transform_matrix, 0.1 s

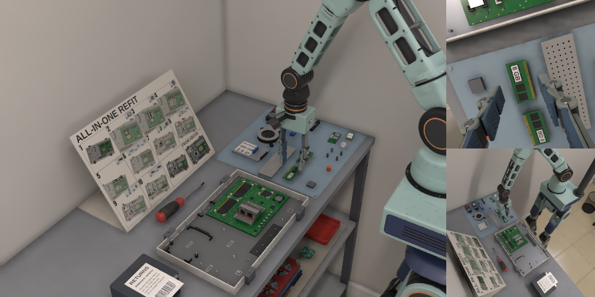R 452 -94 63, 0 1 -100, 100 0 0, 49. Base. Camera -136 1072 1077, 47 -65 -60, -83 -56 -3
matrix: 0.004 1.000 0.000 0.452 1.000 -0.004 0.007 -0.094 0.007 0.000 -1.000 0.063; gripper: 0.049
base: 0.000 0.000 0.000

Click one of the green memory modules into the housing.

matrix: -0.003 1.000 -0.004 0.451 1.000 0.003 -0.001 -0.096 -0.001 -0.004 -1.000 0.060
